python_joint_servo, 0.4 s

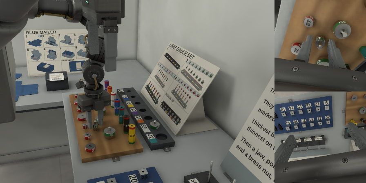R joints 134 27 -89 142 -68 39 -146, 312 -155 386, 0 0 -100, 0 100 0, 110. L joints 84 21 -117 122 -67 -21 108, 369 163 28, 0 0 -100, 99 17 0, 32. Torso joints 842. Base. Camera 172 -652 540, 37 83 -41, 92 -40 3
right.servo_j([2.331, 0.472, -1.554, 2.486, -1.191, 0.684, -2.556])
right.gripper.move(0.110)
left.servo_j([1.457, 0.369, -2.049, 2.133, -1.174, -0.361, 1.889])
left.gripper.move(0.032)
torso.move(0.842)
base.move(0.000, 0.000, 0.000)

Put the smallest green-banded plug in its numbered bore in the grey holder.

left.servo_j([1.454, 0.369, -2.050, 2.131, -1.173, -0.365, 1.886])
left.gripper.move(0.000)
